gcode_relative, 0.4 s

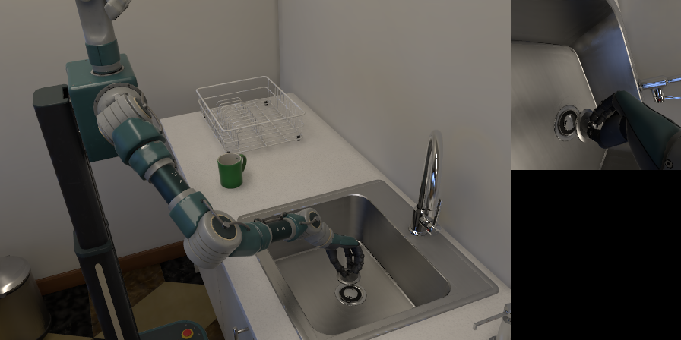R 562 -343 835, 14 -40 -91, 94 35 -1, 12, tips 15 34 124, 21 61 126, 4 60 125, -12 54 122, -27 56 109. Camera 34 -1209 1818, 26 80 -54, 94 -34 -6

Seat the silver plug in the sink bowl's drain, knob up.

G91 G1 X1.7 Y-1.2 Z-8.3 A0.0 B0.0 C-0.2 S0.0
